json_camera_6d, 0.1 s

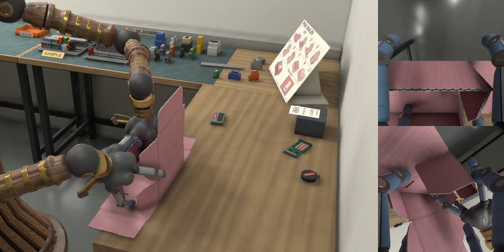R -165 139 1322, 32 19 93, 9 -98 17, 157, tips 0 -89 181, 89 0 181, 0 88 182, -90 1 181. L -140 121 1511, 3 88 47, -45 -41 79, 195, tips 0 110 179, 109 0 179, 0 -111 178, -110 1 179. Base. Camera 1707, 2 -87 -49
{"right": {"position": [-0.165, 0.139, 1.322], "rotation": [-0.944, -0.026, 0.329, 0.088, -0.981, 0.175], "gripper": 0.157, "thumb": [0.000, -0.089, 0.181], "index": [0.089, 0.000, 0.181], "middle": [0.000, 0.088, 0.182], "ring": [-0.090, 0.001, 0.181]}, "left": {"position": [-0.140, 0.121, 1.511], "rotation": [-0.891, 0.241, -0.385, -0.453, -0.408, 0.793], "gripper": 0.195, "thumb": [0.000, 0.110, 0.179], "index": [0.109, 0.000, 0.179], "middle": [0.000, -0.111, 0.178], "ring": [-0.110, 0.001, 0.179]}, "base": [0.000, 0.000, 0.000]}

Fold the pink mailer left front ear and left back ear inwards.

{"right": {"position": [-0.162, 0.146, 1.327], "rotation": [-0.950, -0.059, 0.307, 0.106, -0.985, 0.139], "gripper": 0.145, "thumb": [0.000, -0.084, 0.181], "index": [0.077, 0.000, 0.181], "middle": [0.000, 0.078, 0.182], "ring": [-0.076, 0.000, 0.181]}, "left": {"position": [-0.140, 0.129, 1.518], "rotation": [-0.892, 0.204, -0.403, -0.452, -0.444, 0.774], "gripper": 0.186, "thumb": [0.000, 0.110, 0.179], "index": [0.110, 0.000, 0.179], "middle": [-0.005, -0.098, 0.183], "ring": [-0.103, -0.007, 0.181]}, "base": [0.000, 0.000, 0.001]}
